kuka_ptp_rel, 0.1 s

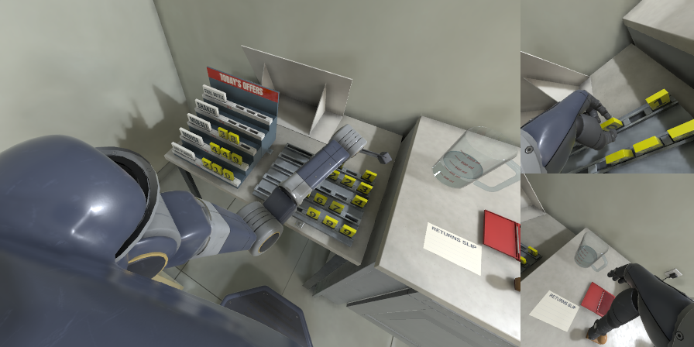R joints 60 69 -48 99 56 -97 17, 516 -339 1119, 0 0 -100, 100 0 0, 96, tips 15 -12 123, 21 106 124, 4 106 125, -13 107 122, -28 104 102. L joints -23 39 6 62 -20 -65 25, 639 50 864, 3 1 -100, -100 -9 -3, 11, tips 15 -28 124, 15 -65 126, 6 -44 74, -10 -40 66, -21 -39 60. Torso joints 621. Base. Head 32 56. Camera 95 36 1470, 48 30 -83, 53 -85 0

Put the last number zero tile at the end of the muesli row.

L: PTP_REL {A1 0.08, A2 -0.33, A3 0.07, A4 -0.27, A5 0.20, A6 0.70, A7 0.08}
L: GRIP(10.7)
